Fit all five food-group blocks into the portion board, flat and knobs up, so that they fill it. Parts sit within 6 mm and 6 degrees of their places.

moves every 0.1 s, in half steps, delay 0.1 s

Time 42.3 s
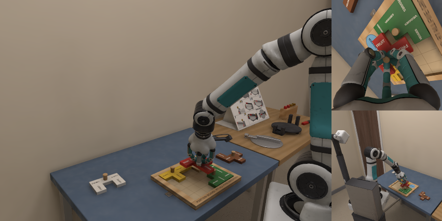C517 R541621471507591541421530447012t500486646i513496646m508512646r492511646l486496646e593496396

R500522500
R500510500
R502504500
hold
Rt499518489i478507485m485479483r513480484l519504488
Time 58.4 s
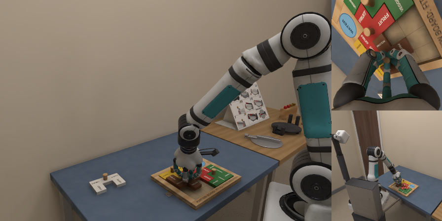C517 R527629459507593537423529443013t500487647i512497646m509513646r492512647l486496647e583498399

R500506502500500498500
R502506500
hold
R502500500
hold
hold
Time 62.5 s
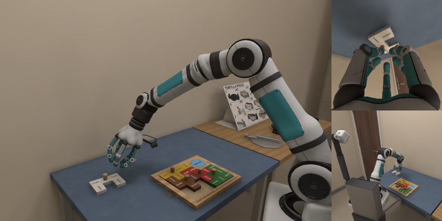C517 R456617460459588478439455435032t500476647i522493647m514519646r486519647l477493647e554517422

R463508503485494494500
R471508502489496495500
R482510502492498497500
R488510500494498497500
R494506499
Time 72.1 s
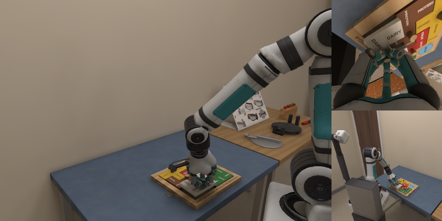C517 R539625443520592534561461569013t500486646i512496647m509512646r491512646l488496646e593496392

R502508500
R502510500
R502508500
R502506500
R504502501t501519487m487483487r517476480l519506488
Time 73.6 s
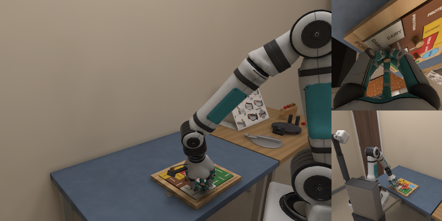C517 R539630443524592531559461570013t500487646i512496647m509512646r491512646l488495646e586497396

Rt501519487
Rt501519487
Rt501519488
Rt501515491i484506490m490487491r513481485l514505492
Rt500505497i494502497m496495497r505493496l505502497
R502498500t500499500i501500500m500501500r500500501l499500500
Rr500501500
Rm500501500
Rt500500499i500500499m500500499r500500498l500500499
Rt500497499i502499499m502502499r499502499l498499499
R502496502t500494500i507498499m503504499r497504499l494498499
Rt500493500i507498499m503504500l493498500
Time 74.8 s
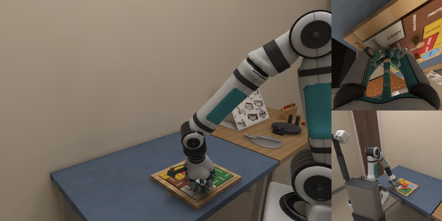C517 R539630443524592531559461570019t500483645i515495647m511515646r490515646l485494646e586497396

R502490500t500497501i505499500m501502501r498502500l495499501
R502482500i502500501l498500501
R502470500i500500501
R502460500
R502466500
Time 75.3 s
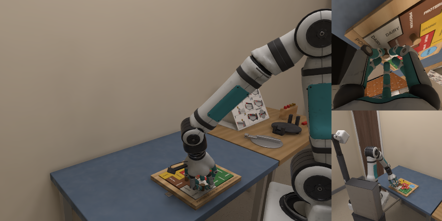C517 R539625443524592531560461570027t500479646i521493647m513517647r487517646l479493647e591496393

R502480500
hold
hold
hold
R502490502t500496500i503499500m502503500r498503500l497499500
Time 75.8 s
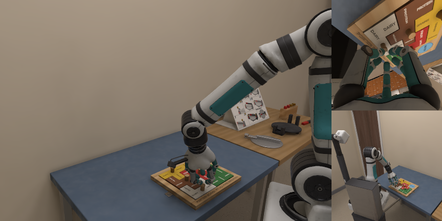C517 R539621443524592531560461570026t500479646i521493647m513517647r487517646l480493647e593496392

R502476502t500493500i506498500m504506500r496506500l493498500
R502450500t500490500i509497500m506508500r494508500l490497500
R502426500t500489500i511496500m507509500r493509500l489496500
R502414500t500490500i510497500m506508500r494508500l491497500
R502416500t500494500l494498500
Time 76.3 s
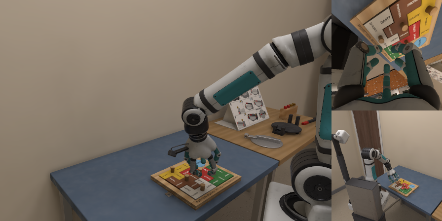C517 R539606443524592531560461570050t500466646i531490647m519526647r480527646l469490647e603495388

R502428502
R502442502
R502458502
R500472502
R500486502
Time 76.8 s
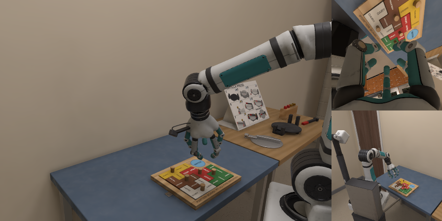C517 R539592443524592531560461570057t500464646i535489647m522529647r478530646l466489647e610495385

R502494502
R502496500
R502498500
hold
hold
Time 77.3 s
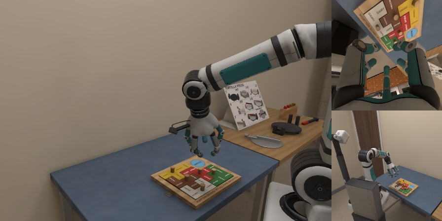C517 R539591443524592531560461570057t500464646i535489647m522529647r478530646l465489647e610496385

hold
hold
hold
hold
hold
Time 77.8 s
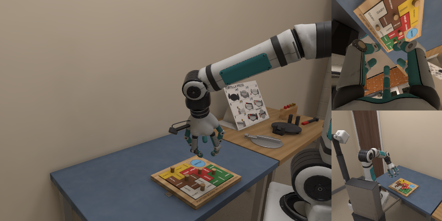C517 R539591443524592531560461570057t500464646i535489647m522529647r478530646l465489647e610496385

done
